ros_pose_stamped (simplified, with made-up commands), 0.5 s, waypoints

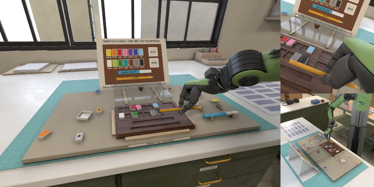R 356 -343 77, 25 21 -95, 78 -62 7, 0, tips 15 36 124, 16 56 125, 7 44 64, -10 42 57. Camera 199 77 337, 58 -68 -44, -76 -65 1
pose: {position: {x: 0.3559, y: -0.3430, z: 0.0768}, orientation: {x: -0.885, y: -0.435, z: -0.159, w: 0.041}}
gripper: {position: 0.0000}
thumb: {thumb_x: 0.0149, thumb_y: 0.0365, thumb_z: 0.1242}
index: {index_x: 0.0160, index_y: 0.0561, index_z: 0.1253}
middle: {middle_x: 0.0066, middle_y: 0.0439, middle_z: 0.0641}
ring: {ring_x: -0.0098, ring_y: 0.0422, ring_z: 0.0565}

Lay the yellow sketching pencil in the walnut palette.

pose: {position: {x: 0.3939, y: -0.2419, z: 0.0717}, orientation: {x: -0.881, y: -0.436, z: -0.169, w: 0.075}}
thumb: {thumb_x: 0.0161, thumb_y: 0.0493, thumb_z: 0.1200}
index: {index_x: 0.0181, index_y: 0.0438, index_z: 0.1205}
middle: {middle_x: 0.0066, middle_y: 0.0449, middle_z: 0.0631}
ring: {ring_x: -0.0108, ring_y: 0.0432, ring_z: 0.0555}
